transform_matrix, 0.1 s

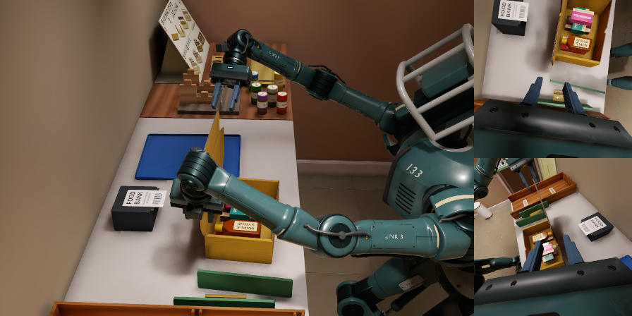R 595 -192 315, 19 79 -58, 97 -25 -2, 40. L 623 199 241, 6 -45 -89, -99 9 -11, 41. Base. Camera 492 1126 1005, 4 -84 -55, -100 -5 -1
right matrix: 0.157 0.968 0.194 0.595 0.560 -0.249 0.790 -0.192 0.814 -0.015 -0.581 0.315; gripper: 0.040
left matrix: -0.125 -0.990 0.059 0.623 -0.890 0.086 -0.448 0.199 0.439 -0.108 -0.892 0.241; gripper: 0.041
base: 0.000 0.000 0.000

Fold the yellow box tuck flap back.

right matrix: 0.140 0.973 0.185 0.608 0.564 -0.232 0.792 -0.190 0.814 -0.007 -0.581 0.320
left matrix: -0.124 -0.991 0.058 0.623 -0.889 0.085 -0.449 0.199 0.440 -0.107 -0.892 0.241
